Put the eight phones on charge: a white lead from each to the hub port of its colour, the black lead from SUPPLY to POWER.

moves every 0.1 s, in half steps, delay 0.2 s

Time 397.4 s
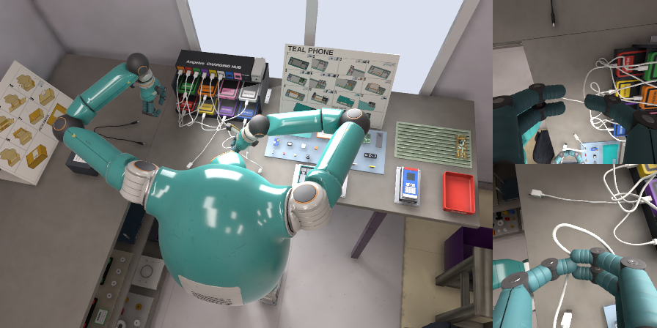C562 R460820430457589517538500593000t500494630i512503630m488503631e558755410 L393786456500600500536500593021t500520629i512481630m488481630e339745408

R448564520486500461500
R457552517489500468500
R469536512491500476500
R481522508495500485500
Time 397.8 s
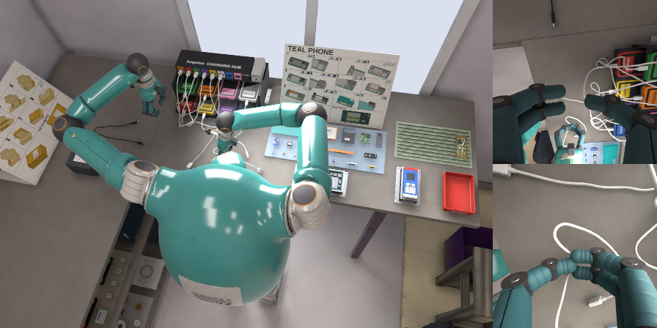C562 R449835434488599505538500593000t500494630i512503630m488503631e527758418 L393787456500600500536500593021t500520629i512481630m488481630e339745408

R492510505
hold
hold
hold
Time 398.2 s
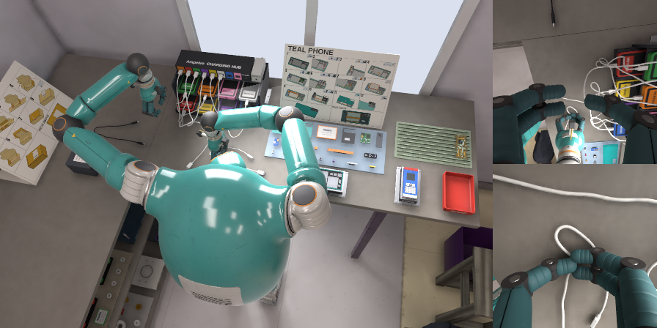C562 R444841436500600500538500593000t500494630i512503630m488503631e513760417 L393786456500600500536500593021t500520629i512481630m488481630e339745408

hold
hold
hold
hold
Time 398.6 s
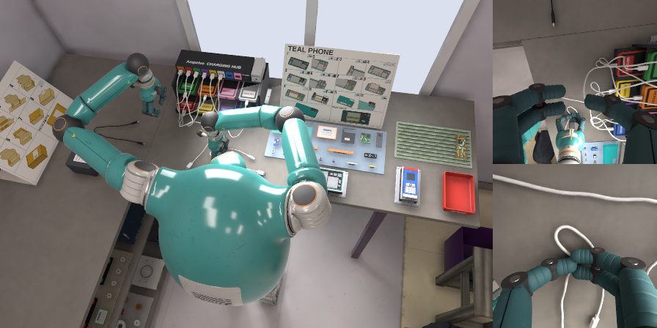C562 R444841436500600500538500593000t500494630i512503630m488503631e513760417 L393786456500600500536500593021t500520629i512481630m488481630e339745408

hold
hold
hold
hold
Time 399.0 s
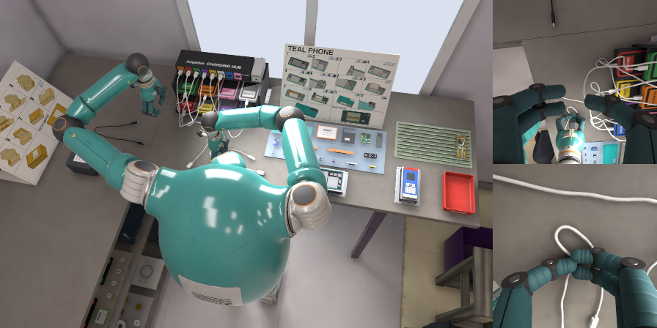C562 R444841436500600500538500593000t500494630i512503630m488503631e513760417 L393786456500600500536500593021t500520629i512481630m488481630e339745408

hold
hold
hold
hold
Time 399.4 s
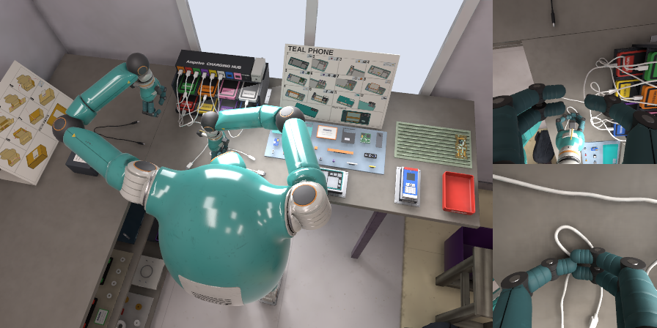C562 R444841436500600500538500593000t500494630i512503630m488503631e513760417 L393786456500600500536500593021t500520629i512481630m488481630e339745408

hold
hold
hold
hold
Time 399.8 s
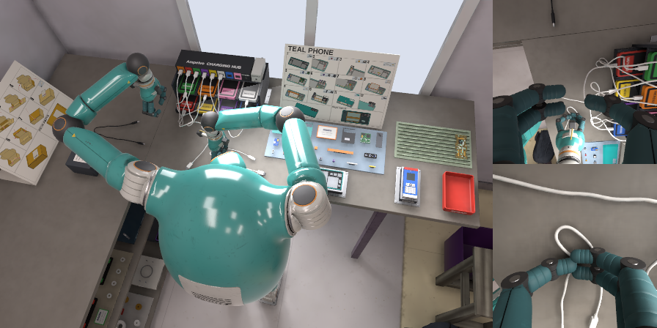C562 R444841436500600500538500593000t500494630i512503630m488503631e513760417 L393786456500600500536500593021t500520629i512481630m488481630e339745408

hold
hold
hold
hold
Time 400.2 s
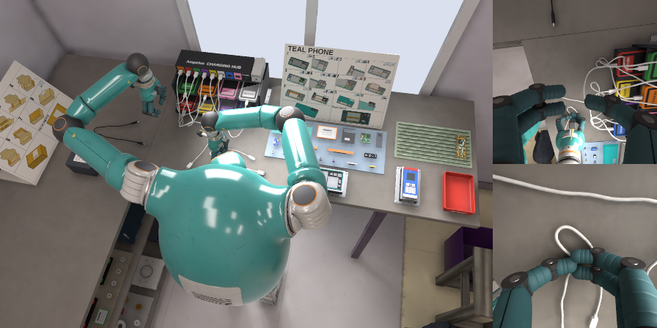C562 R444841436500600500538500593000t500494630i512503630m488503631e513760417 L393786456500600500536500593021t500520629i512481630m488481630e339745408

Rt500504496i500497498m500496497
R500498500t500498498i500504499m500503499
Rt500489500i500513500m500513500
R500498500t500485500i500518501m500517500
Ri500517501m500517500
Rt500492501i500513501m500513500
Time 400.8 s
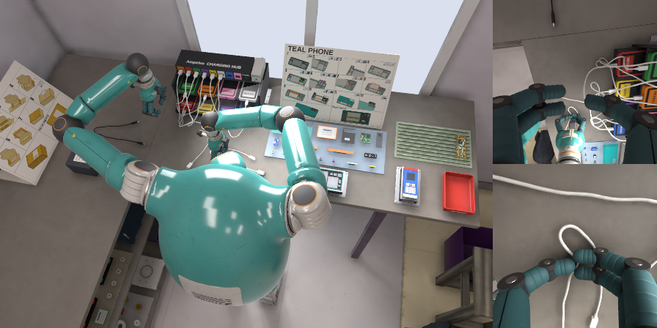C562 R444841436500600500538500593004t500488629i512509630m488509630e513760417 L393786456500600500536500593021t500520629i512481630m488481630e339745408

Rt500497500i500509500m500509500
R500498500
R500484500
R500466500i500500499m500501500
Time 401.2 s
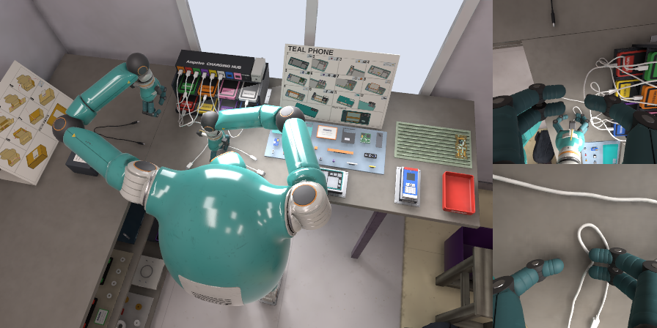C562 R444841436500600500538500593030t500478630i512525631m488525630e513760417 L393786456500600500536500593021t500520629i512481630m488481630e339745408

R500450500i500498500m500499500
R500442500i500497500m500497500
R500450500i500496500
R500464500m500496500
